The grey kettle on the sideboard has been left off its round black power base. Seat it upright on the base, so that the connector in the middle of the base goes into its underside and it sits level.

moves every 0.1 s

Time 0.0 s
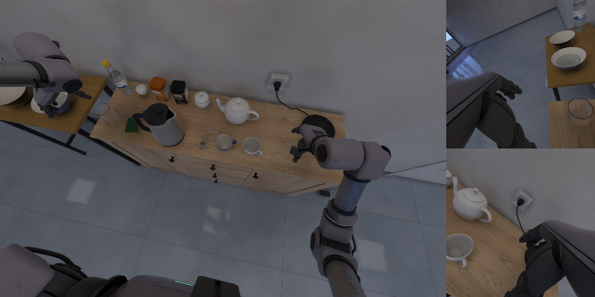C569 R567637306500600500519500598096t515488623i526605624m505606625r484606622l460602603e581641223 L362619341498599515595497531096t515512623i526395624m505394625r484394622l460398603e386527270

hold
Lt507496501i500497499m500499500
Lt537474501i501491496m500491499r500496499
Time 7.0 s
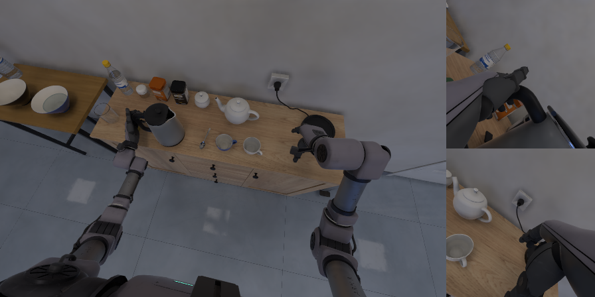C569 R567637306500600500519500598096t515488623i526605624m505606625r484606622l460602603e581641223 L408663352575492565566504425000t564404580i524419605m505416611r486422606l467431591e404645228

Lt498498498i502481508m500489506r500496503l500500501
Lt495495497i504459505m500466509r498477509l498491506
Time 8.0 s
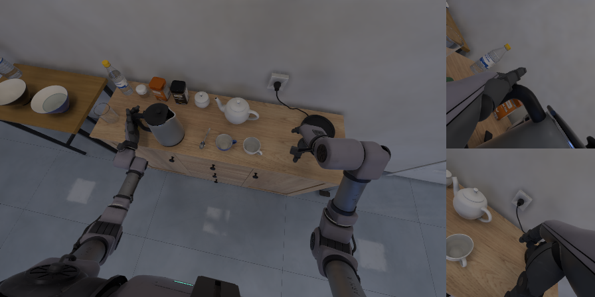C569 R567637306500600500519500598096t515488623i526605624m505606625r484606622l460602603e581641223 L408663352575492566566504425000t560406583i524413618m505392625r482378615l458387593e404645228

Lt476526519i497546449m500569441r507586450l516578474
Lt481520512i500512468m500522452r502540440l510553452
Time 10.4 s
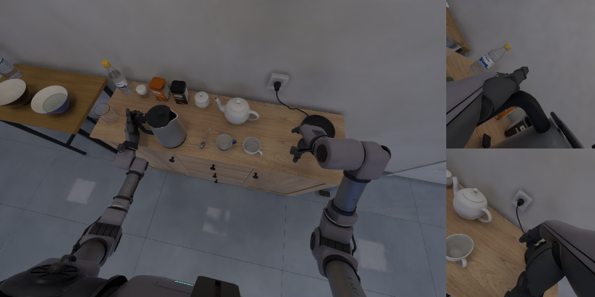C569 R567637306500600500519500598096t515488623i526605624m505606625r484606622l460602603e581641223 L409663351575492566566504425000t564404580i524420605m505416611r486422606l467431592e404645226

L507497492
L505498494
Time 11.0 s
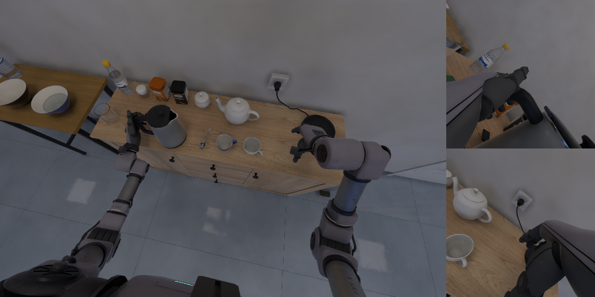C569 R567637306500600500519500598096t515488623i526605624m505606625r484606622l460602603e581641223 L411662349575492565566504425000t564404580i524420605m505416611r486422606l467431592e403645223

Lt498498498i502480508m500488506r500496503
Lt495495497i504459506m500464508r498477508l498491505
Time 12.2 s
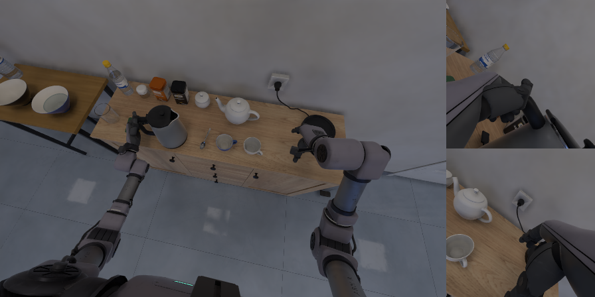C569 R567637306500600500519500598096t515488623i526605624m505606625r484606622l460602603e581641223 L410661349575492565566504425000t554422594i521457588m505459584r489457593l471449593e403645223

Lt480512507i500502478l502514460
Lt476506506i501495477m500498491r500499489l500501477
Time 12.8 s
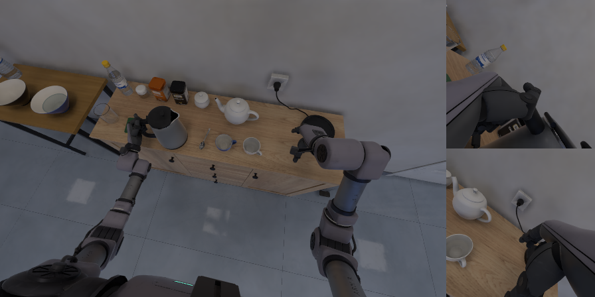C569 R567637306500600500519500598096t515488623i526605624m505606625r484606622l460602603e581641223 L412661349575486565566506425000t554432591i521464576m505465565r489466559l473465559e405646225

L497504498t473503510i501490483m500492497l499495489
L497499498t474498506i501493488m500494498r500495499l499495490
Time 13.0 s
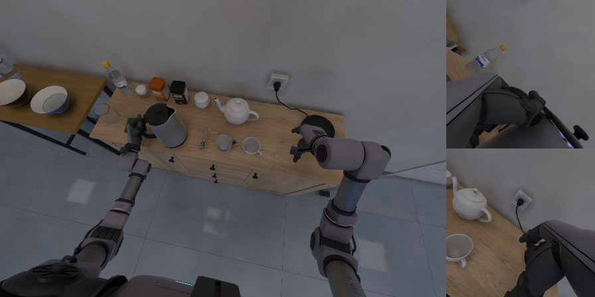C569 R567637306500600500519500598096t515488623i526605624m505606625r484606622l460602603e581641223 L412661349575488565566507425000t554444601i521461568m505462562r489465557l473465555e405646224

L496491498496498501500t476492502m500494498
L495479498500497500500t477491501m500493499
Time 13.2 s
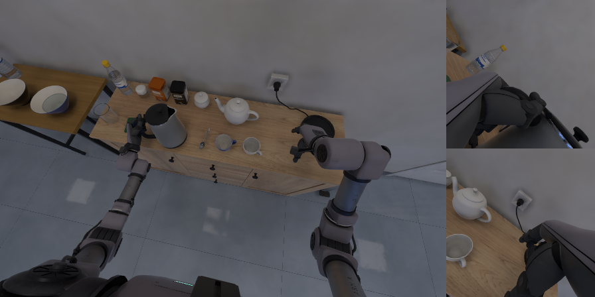C569 R567637306500600500519500598096t515488623i526605624m505606625r484606622l460602603e580641223 L412660349575489566566506425000t553446602i521461567m505462562r489464556l473465555e404646223

L497465500504496499500t476488499r500494501
L501454503507496497500t477488498i501494488
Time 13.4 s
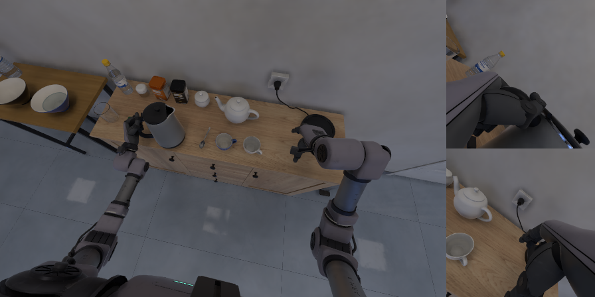C569 R567637306500600500519500598096t515488623i526605624m505606625r484606622l460602603e581641224 L410654348572488568569510428000t553446603i521460568m505462562r489464556l473465554e400644221

L506454502507496496500t476486497
L508458497506497495500t476485496m500492499
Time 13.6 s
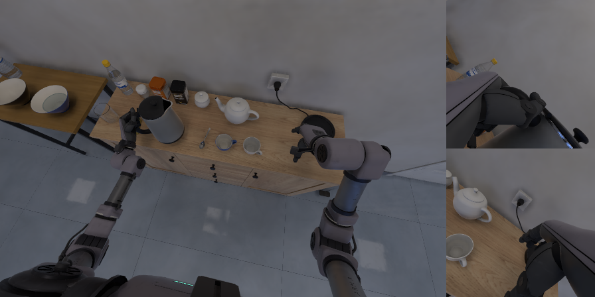C569 R567637306500600500519500598096t515488623i526605624m505606625r484606622l460602603e581641224 L411644348570483570572514431000t553446603i521460568m505462562r489464557l473465554e394641219

L513466489503499496500t476487497m500492500
L518470482t476485496r499493501l499494493
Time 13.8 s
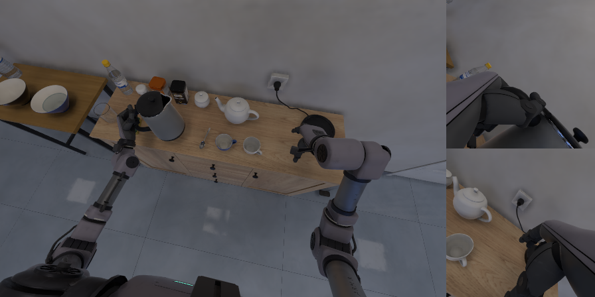C569 R567637306500600500519500598096t515488623i526605624m505606625r484606622l460602603e581641224 L414637345569480570573515433000t553446604i521460568m505461562r489464557l473465554e388637217

L524477476t476481493m500492500
L527483472t476482493
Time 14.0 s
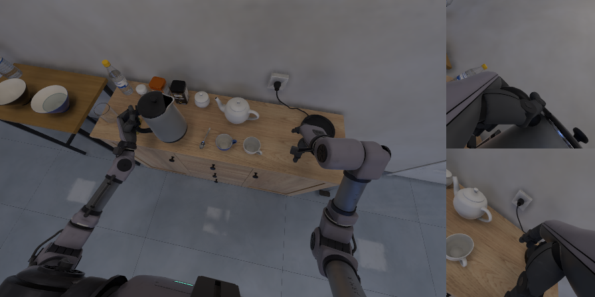C569 R567637306500600500519500598096t515488623i526605624m505606625r484606622l460602603e581641224 L419633340568481570573515433000t554445604i521460568m505461563r489464557l473465554e382632214

L527487473t476479489i501495487m500491500r499493501l499494493
L524489476t476480491
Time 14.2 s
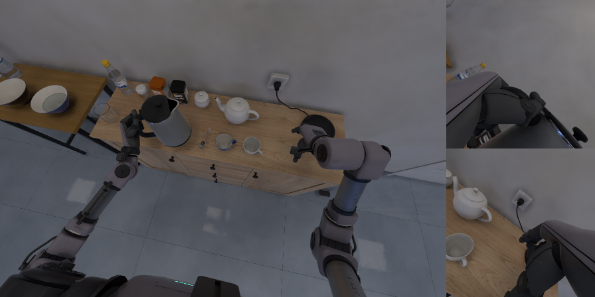C569 R567637306500600500519500598096t515488623i526605624m505606625r484606622l460602603e581641224 L423631335568481570573514433000t554445604i521460568m505461563r489464558l473465554e381631210

L514492486t476478487l499494494
L505494497t476480490
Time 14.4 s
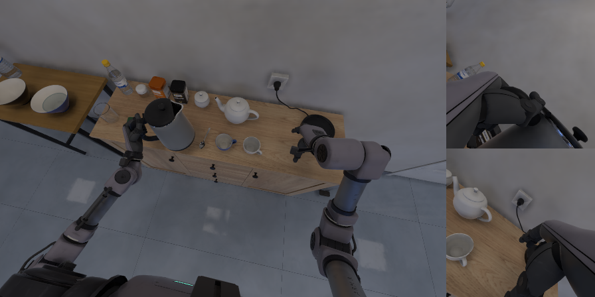C569 R567637306500600500519500598096t515488623i526605624m505606625r484606622l460602603e581641224 L428630330569481570573514433000t553444603i521460568m505460564r489463559l473465554e381631207

Lt476478486i501495486r499493500
Lt476480489
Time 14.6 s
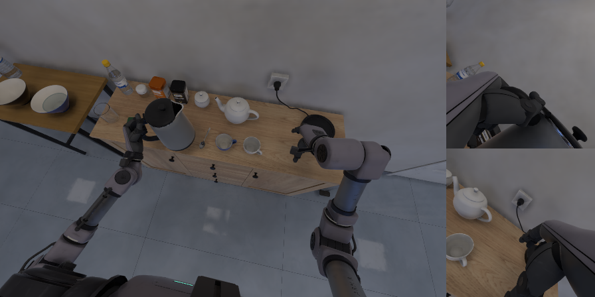C569 R567637306500600500519500598096t515488623i526605624m505606625r484606622l460602603e581641224 L429630330569481570572514433000t553444603i521460568m505460564r489463559l473465554e381631207

Lt477477486
Lt477479488 B501497499
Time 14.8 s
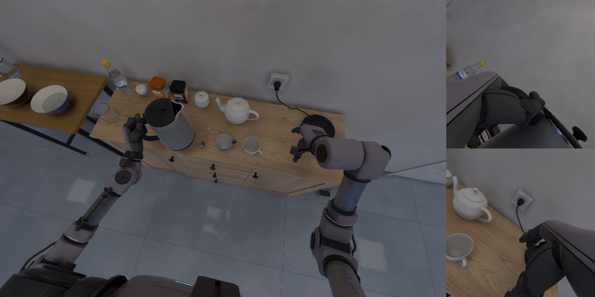C569 R567637306500600500519500598096t515488623i526605624m505606625r484606622l460602603e581641224 L429629330569481570572514432000t553444603i521460568m505460564r489463559l473465554e381631207

L500497501500500496500t477477485r499493499 B502490498
Lt477479487i501495485 B504482497
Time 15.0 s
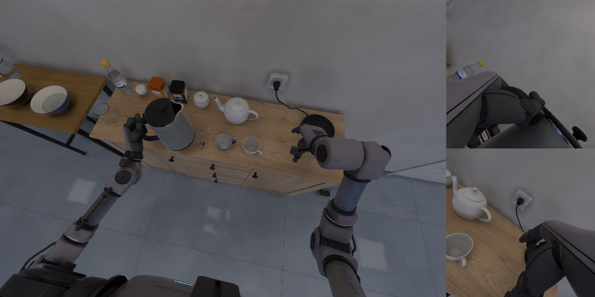C569 R567637306500600500520500598096t515488623i526605624m505606625r484606622l460602603e581641224 L428629330569481570572514432000t553444603i521460568m505460564r489463559l473465554e382631207

Lt477477484 B505474495
Lt477478486r499493498l499494494 B506467493
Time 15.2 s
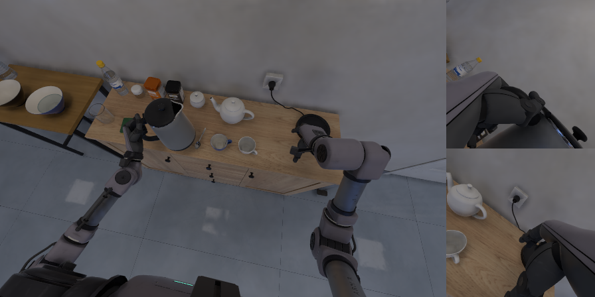C569 R567637306500600500520500598096t515488623i526605624m505606625r484606622l460602603e581641224 L428629330569480570572514432000t553444602i521460568m505460564r489463559l473465554e381631207

L500497502500500496500t477476483 B508460492
Lt477478486m500492498 B510453491
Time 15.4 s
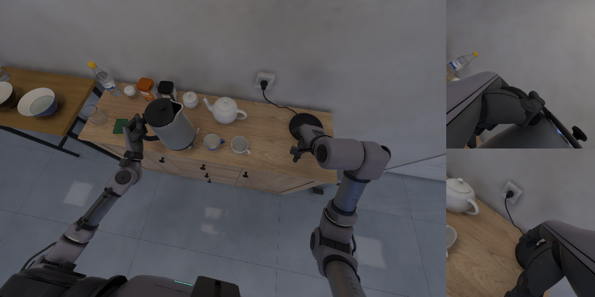C569 R567637306500600500520500598096t515488623i526605624m505606625r484606622l460602603e581641224 L428629330569480570572514432000t553443602i521460568m505460564r489463559l473465555e382631207

Lt477477484 B510449490
L501498501500499496500i501496484 B511444489
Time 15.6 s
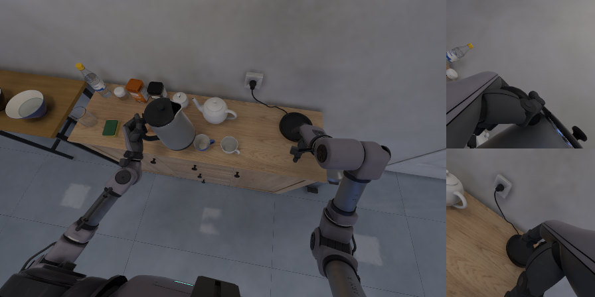C569 R567637306500600500520500598096t515488623i526605624m505606625r484606622l460602603e581641223 L428629330569480570572513432000t553443602i521460568m505460564r489463559l473465555e381631207

Lt477476482 B512440488
Lt477477484r499493498 B513437487
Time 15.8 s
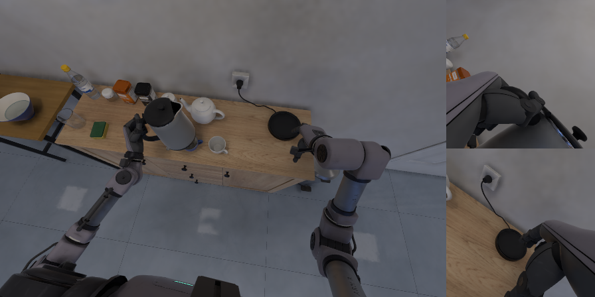C569 R567637306500600500520500598096t515488623i526605624m505606625r484606622l460602603e581641224 L428630330568479570573513433000t553443602i521460567m505460564r489463559l473465555e382631207

Lt477476482 B513433487
Lt477477482 B513432487
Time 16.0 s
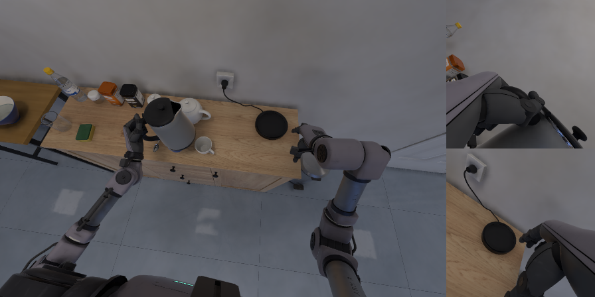C569 R567637306500600500519500598096t515488623i526605624m505606625r484606622l460602603e584641223 L428630330568479570573513433000t553443602i521460567m505460564r489463559l473465555e386631207

L500497501t477476481m500492497 B513431486
Lt477477483 B514431486
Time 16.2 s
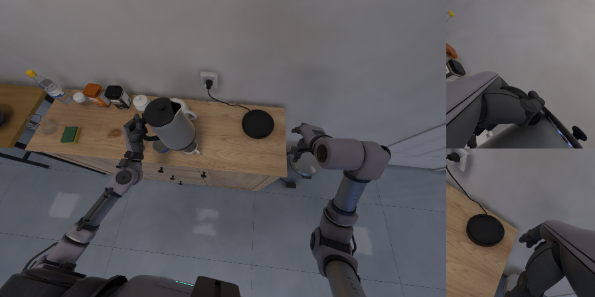C569 R567637306500600500519500598096t515488623i526605624m505606625r484606622l460602603e580641224 L428630330568479570573513433000t552443601i521460567m505460564r489463559l473465555e382631207

Lt477476482r499492497 B514431487
Lt477477484 B513434487
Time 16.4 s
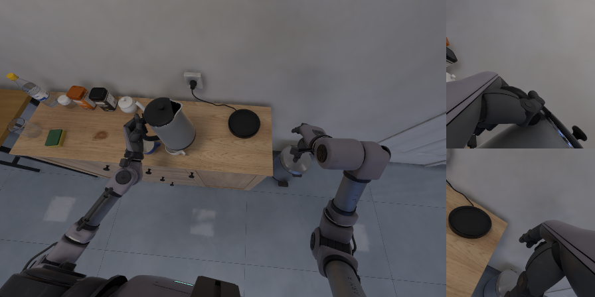C569 R567637306500600500519500598096t515488623i526605624m505606625r484606622l460602603e580641223 L429630330568479570573513433000t553443601i521459567m505460564r489463559l473465555e382631207

Lt477476483 B513435487
Lt477477484 B512439488
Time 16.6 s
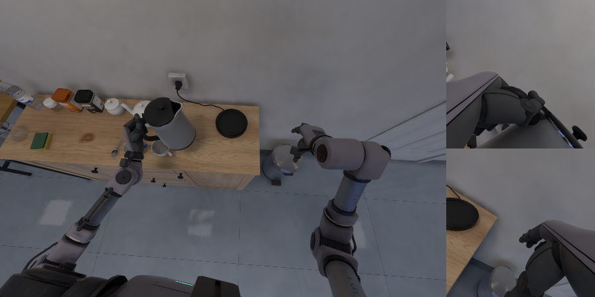C569 R567637306500600500519500598096t515488623i526605624m505606625r484606622l460602603e581641224 L428630330568479570573513433000t553443601i521459567m505460564r489463558l473465555e382631207

Lt477476483 B511442489
Lt477477485 B510447490
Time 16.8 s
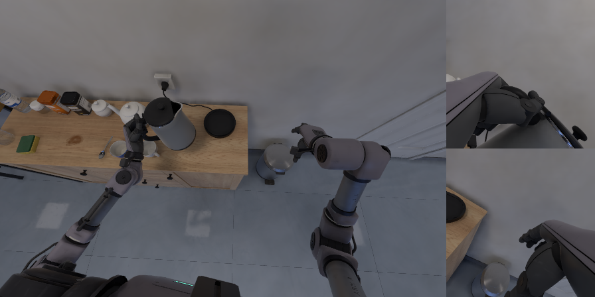C569 R567637306500600500519500598096t515488623i526605624m505606625r484606622l460602603e581641223 L428630330568479570573513433000t553443601i521459567m505460564r489463558l473465555e382631207

Lt477476483 B509453491
Lt477477485 B508461492
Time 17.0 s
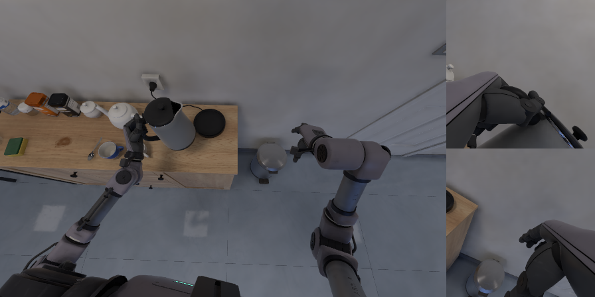C569 R567637306500600500519500598096t515488623i526605624m505606625r484606622l460602603e580641224 L429630330568479570573512433000t553443601i521459567m505460564r489463558l473465555e382631207

Lt477476484 B507467493
Lt477477485 B506474494
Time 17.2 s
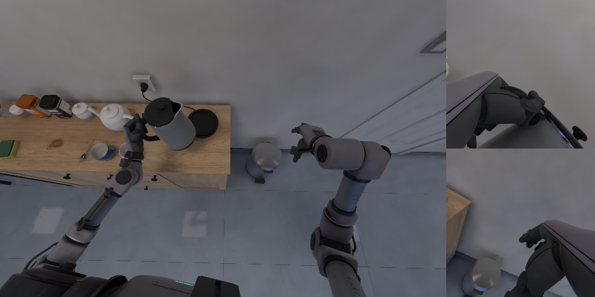C569 R567637306500600500519500598096t515488623i526605624m505606625r484606622l460602603e581641223 L428630330568479570573513433000t553443602i521459567m505460564r489463558l473465555e382632207

Lt477475484 B504482496
Lt477477485 B502490498
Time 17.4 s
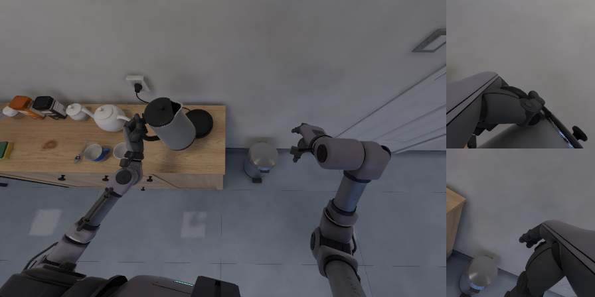C569 R567637306500600500519500598096t515488623i526605624m505606625r484606622l460602603e580641224 L429630330568479570573512433000t553443602i521459567m505460564r489463558l473465555e382632207

Lt477475484m500493497
Lt477476485
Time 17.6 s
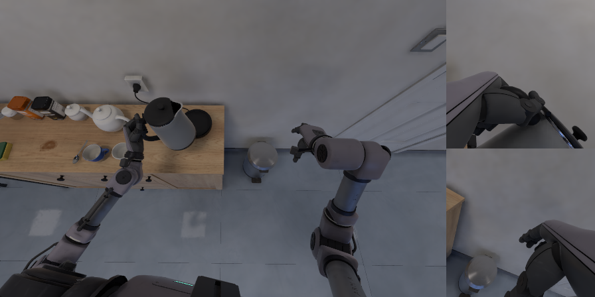C569 R567637306500600500519500598096t515488623i526605624m505606625r484606622l460602603e581641224 L429630330568479570573513433000t553443602i521459567m505460564r489463558l473465555e382632207

Lt477475483
Lt477476486
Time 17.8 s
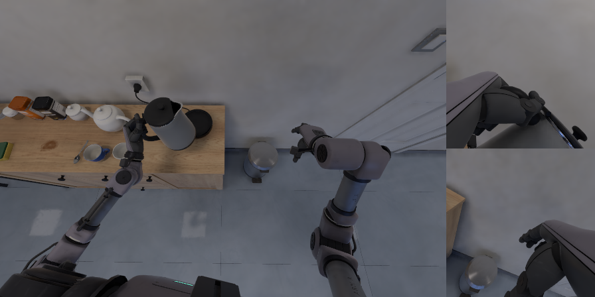C569 R567637306500600500519500598096t515488623i526605624m505606625r484606622l460602603e581641224 L428629330568479570573513433000t553443602i521459567m505460563r489463558l473465555e382631207

Lt477475485
Lt477476485
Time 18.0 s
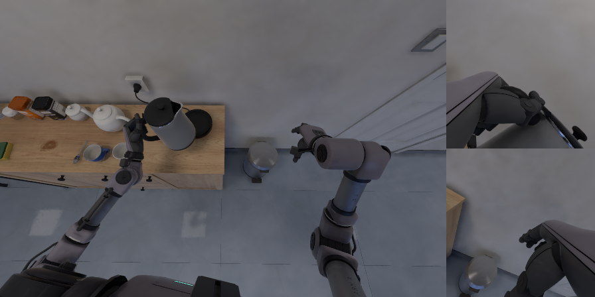C569 R567637306500600500519500598096t515488623i526605624m505606625r484606622l460602603e581641224 L428630330568479570573513433000t553443603i521459567m505460563r489463558l473465555e382631207

Lt477476486
Lt477475483
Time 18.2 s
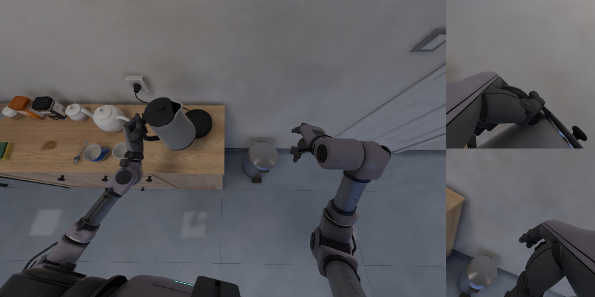C569 R567637306500600500519500598096t515488623i526605624m505606625r484606622l460602603e581641224 L428630330568479570573513433000t553443603i521459567m505460563r489463558l473465555e382631207

Lt477476486m500492498
Lt477476485
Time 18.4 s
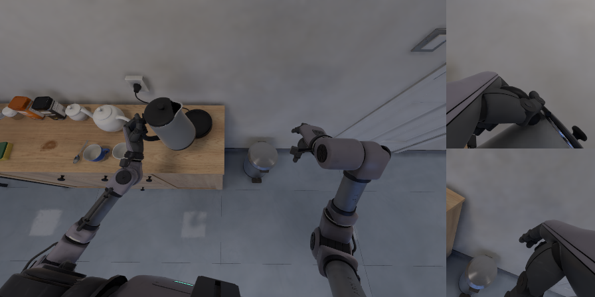C569 R567637306500600500519500598096t515488623i526605624m505606625r484606622l460602603e581641224 L428630330568479570573513433000t553443603i521459567m505460563r489463558l473465555e382631207

L501498503500499497500t477475485
L506502509500495498500t477476485
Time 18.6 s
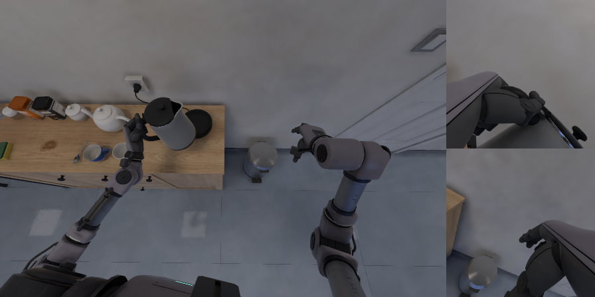C569 R567637306500600500519500598096t515488623i526605624m505606625r484606622l460602603e581641224 L429630330568479571573513433000t553443603i521459567m505460564r489463558l473465555e383632207

L511507516500491499500t477476486
L517510523499488499500t477475484r499492498l499494495
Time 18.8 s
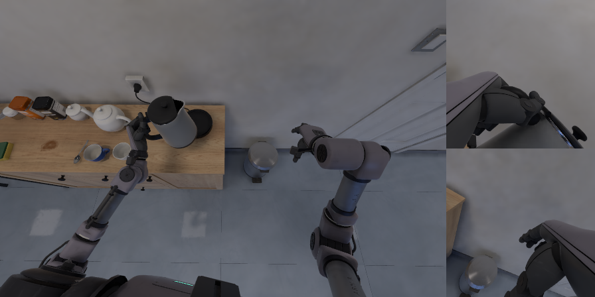C569 R567637306500600500520500598096t515488623i526605624m505606625r484606622l460602603e581641224 L430632333563480575577514438000t553443603i521459567m505460564r489463558l473465555e390638208

L519512526499486499500t477476486
L520512527499485499500t477475484
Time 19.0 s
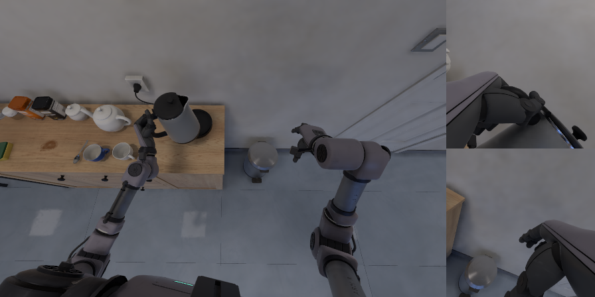C569 R567637306500600500520500598096t515488623i526605624m505606625r484606622l460602603e580641224 L434635339555482581583515447000t553443603i521459567m505460564r489463558l473464555e402645211

L520513527499485499500t477475485l499494494
L521513527499486499500t477476485
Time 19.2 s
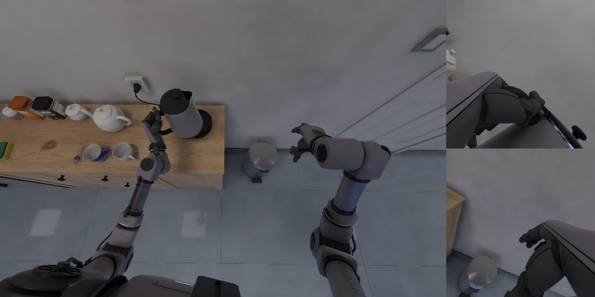C569 R567637306500600500520500598096t515488623i526605624m505606625r484606622l460602603e580641224 L438639345546483587589516456000t554443603i521459567m505460564r489463559l473464555e417650214

L520514527499486499500t476476487
L517514525499489498500t476476485
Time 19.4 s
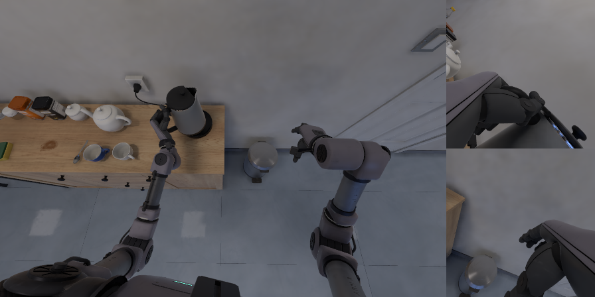C569 R567637306500600500520500598096t515488623i526605624m505606625r484606622l460602603e580641224 L441642349539485591591516463000t554443603i521459567m505460564r489463559l473464555e431653219

L513514521500492498500t476476487
L506514513t476476485
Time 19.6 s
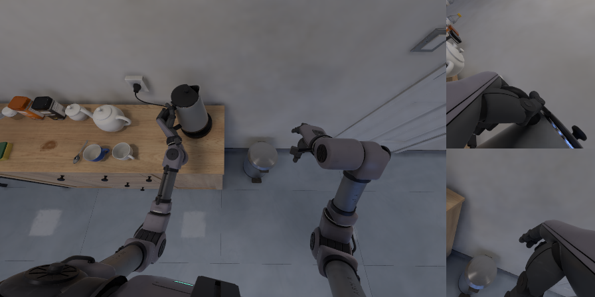C569 R567637306500600500520500598096t515488623i526605624m505606625r484606622l460602603e580641224 L445646354533486593594517470000t554443603i521459567m505460564r489463559l473464555e440653224

L502512506
L500506502m500493497
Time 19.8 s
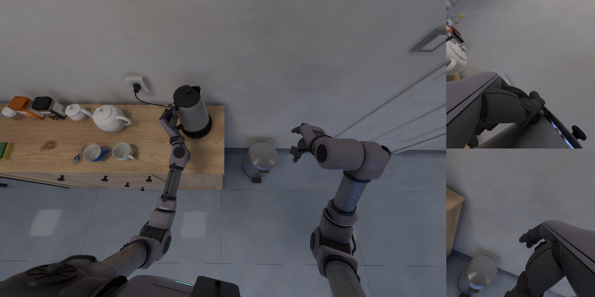C569 R567637306500600500519500598096t515488623i526605624m505606625r484606622l460602603e581641224 L446650356531486594594517472000t554443603i521459567m505460564r489463559l473464555e442653225

Lt476475485l499495493
L499496502
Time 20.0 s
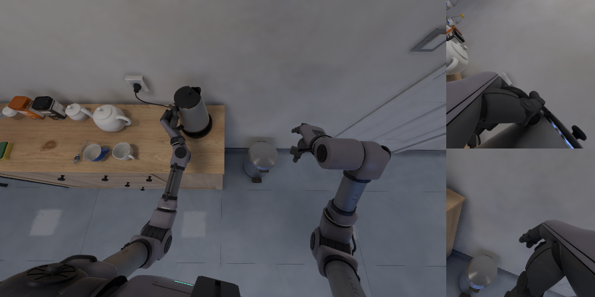C569 R567637306500600500519500598096t515488623i526605624m505606625r484606622l460602603e581641224 L446651356531486594594517472000t554443603i521459567m505460564r489463559l473464555e443653225

Lt476475484
Lr499492497
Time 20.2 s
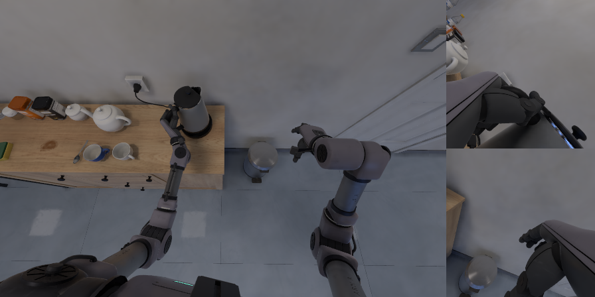C569 R567637306500600500519500598096t515488623i526605624m505606625r484606622l460602603e581641224 L446651356531486594594517472000t554443604i521459567m505460564r489463559l473464555e442653225

hold
L499496503
